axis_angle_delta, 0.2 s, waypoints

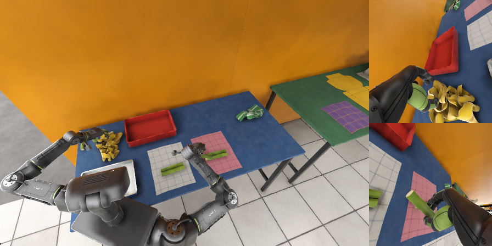R 520 -195 953, 7 -34 -94, 99 17 1, 21, tips 15 29 124, 24 65 125, 6 65 125, -10 43 56, -22 42 50. L 418 447 970, 22 10 -97, -93 33 -17, 43, tips 15 -18 124, 24 -76 126, 6 -76 125, -10 -40 66, -22 -39 59. Base. Camera -58 -313 1909, 63 23 -74, 33 -94 -2

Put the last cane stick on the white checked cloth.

right position: 0.0 0.0 0.0; rotation: -0.98 0.18 -0.05 0.4; gripper: 0.7; thumb: 0.2 2.3 -0.8; index: -0.2 -1.1 -0.4; middle: -0.1 -1.2 -0.5; ring: 0.0 -0.1 0.0; little: 0.1 -0.1 0.0
left position: -1.2 4.7 -0.7; rotation: 0.65 -0.21 -0.73 4.1; gripper: 3.4; thumb: 0.0 -0.3 -0.1; index: 0.0 0.3 -0.1; middle: 0.0 0.2 -0.1; ring: 0.0 0.0 -0.1; little: 0.0 0.0 0.0
base: 0.0 0.0 -0.1
